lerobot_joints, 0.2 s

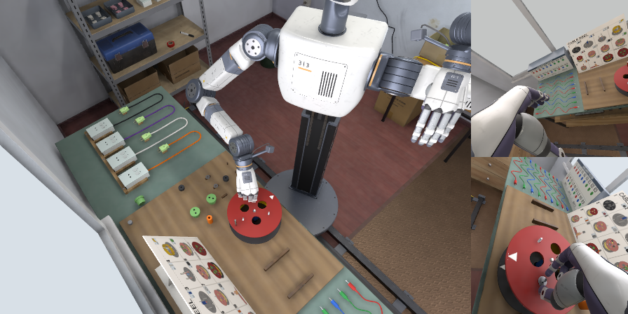R joints 15 45 -55 122 21 -58 29, 392 -110 102, 0 0 -100, 81 59 0, 9, tips 15 29 124, 15 63 126, 7 44 70, -10 41 61, -22 40 56. L joints 129 88 -58 143 119 -110 60, 250 300 568, 0 0 -100, -100 0 0, 96, tips 15 12 123, 21 -106 124, 4 -106 125, -13 -107 122, -28 -104 102. Torso joints 826. Base. Camera 908 164 1177, -49 -32 -81, -46 89 -7
{"right_j1.pos": 15.0, "right_j2.pos": 45.3, "right_j3.pos": -54.8, "right_j4.pos": 122.4, "right_j5.pos": 20.7, "right_j6.pos": -57.6, "right_j7.pos": 28.6, "right_grip.pos": 9, "right_thumb_x.pos": 15.3, "right_thumb_y.pos": 29.2, "right_thumb_z.pos": 124.3, "right_index_x.pos": 15.5, "right_index_y.pos": 62.8, "right_index_z.pos": 125.7, "right_middle_x.pos": 6.6, "right_middle_y.pos": 43.8, "right_middle_z.pos": 69.6, "right_ring_x.pos": -9.7, "right_ring_y.pos": 41.0, "right_ring_z.pos": 61.3, "right_little_x.pos": -21.6, "right_little_y.pos": 39.8, "right_little_z.pos": 55.6, "left_j1.pos": 128.9, "left_j2.pos": 88.3, "left_j3.pos": -57.6, "left_j4.pos": 143.2, "left_j5.pos": 118.6, "left_j6.pos": -109.7, "left_j7.pos": 60.0, "left_grip.pos": 100, "left_thumb_x.pos": 15.1, "left_thumb_y.pos": 12.0, "left_thumb_z.pos": 123.1, "left_index_x.pos": 21.1, "left_index_y.pos": -105.7, "left_index_z.pos": 124.2, "left_middle_x.pos": 4.0, "left_middle_y.pos": -106.2, "left_middle_z.pos": 125.3, "left_ring_x.pos": -12.5, "left_ring_y.pos": -106.9, "left_ring_z.pos": 121.5, "left_little_x.pos": -28.1, "left_little_y.pos": -104.4, "left_little_z.pos": 102.2, "t1.pos": 825.9, "forward.pos": 0.0, "left.pos": 0.0, "turn_left.pos": 0.0}

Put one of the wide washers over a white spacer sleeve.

{"right_j1.pos": 16.8, "right_j2.pos": 49.6, "right_j3.pos": -53.8, "right_j4.pos": 125.8, "right_j5.pos": 26.2, "right_j6.pos": -57.4, "right_j7.pos": 26.2, "right_grip.pos": 16, "right_thumb_x.pos": 15.3, "right_thumb_y.pos": 25.2, "right_thumb_z.pos": 124.3, "right_index_x.pos": 14.5, "right_index_y.pos": 67.8, "right_index_z.pos": 125.7, "right_middle_x.pos": 6.5, "right_middle_y.pos": 43.8, "right_middle_z.pos": 70.2, "right_ring_x.pos": -9.7, "right_ring_y.pos": 41.0, "right_ring_z.pos": 62.3, "right_little_x.pos": -21.3, "right_little_y.pos": 39.8, "right_little_z.pos": 55.9, "left_j1.pos": 128.9, "left_j2.pos": 88.1, "left_j3.pos": -57.6, "left_j4.pos": 143.2, "left_j5.pos": 118.7, "left_j6.pos": -109.7, "left_j7.pos": 60.2, "left_grip.pos": 100, "left_thumb_x.pos": 15.1, "left_thumb_y.pos": 12.0, "left_thumb_z.pos": 123.1, "left_index_x.pos": 21.1, "left_index_y.pos": -105.7, "left_index_z.pos": 124.2, "left_middle_x.pos": 4.0, "left_middle_y.pos": -106.2, "left_middle_z.pos": 125.3, "left_ring_x.pos": -12.5, "left_ring_y.pos": -106.9, "left_ring_z.pos": 121.5, "left_little_x.pos": -28.1, "left_little_y.pos": -104.4, "left_little_z.pos": 102.2, "t1.pos": 826.0, "forward.pos": 0.0, "left.pos": 0.0, "turn_left.pos": 0.0}
